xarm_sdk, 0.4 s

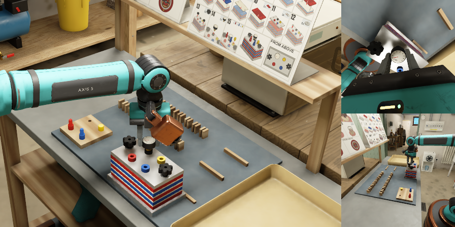R 579 -159 160, 0 0 -100, 75 -66 1, 38. Base. Camera -331 -1087 1146, 60 56 -56, 71 -71 5
arm.set_servo_cartesian([578.8, -158.9, 160.0, 179.6, 0.0, 48.8])
arm.set_gripper_position(295)
base.move(0.0, 0.0, 0.0)

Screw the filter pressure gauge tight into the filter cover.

arm.set_servo_cartesian([579.1, -158.6, 159.9, 179.9, 0.0, 19.1])
arm.set_gripper_position(225)
base.move(0.1, 0.2, 0.0)
